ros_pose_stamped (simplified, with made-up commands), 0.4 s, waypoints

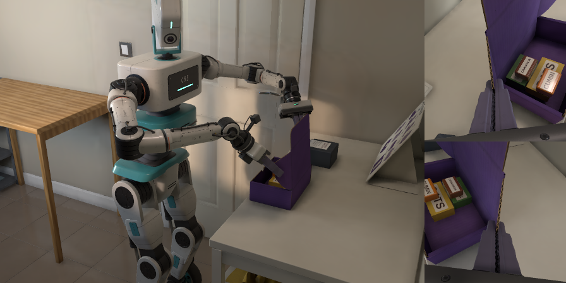R 586 -96 996, 45 56 -70, 83 -56 8, 2. L 566 208 995, 52 -49 -70, -74 -67 -8, 2. Base. Camera 1112 -1402 1694, -47 79 -39, 86 52 0
right_pose: {position: {x: 0.5856, y: -0.0958, z: 0.9961}, orientation: {x: -0.807, y: -0.447, z: -0.358, w: 0.147}}
right_gripper: {position: 0.0022}
left_pose: {position: {x: 0.5664, y: 0.2075, z: 0.9946}, orientation: {x: 0.836, y: -0.388, z: 0.368, w: 0.121}}
left_gripper: {position: 0.0021}
base: {forward: 0.0000, left: 0.0000, turn_left: 0.000}

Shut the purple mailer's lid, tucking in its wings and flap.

right_pose: {position: {x: 0.5635, y: -0.0792, z: 0.9885}, orientation: {x: -0.865, y: -0.262, z: -0.420, w: 0.080}}
right_gripper: {position: 0.0000}
left_pose: {position: {x: 0.5471, y: 0.1880, z: 0.9880}, orientation: {x: 0.883, y: -0.195, z: 0.425, w: 0.050}}
left_gripper: {position: 0.0001}
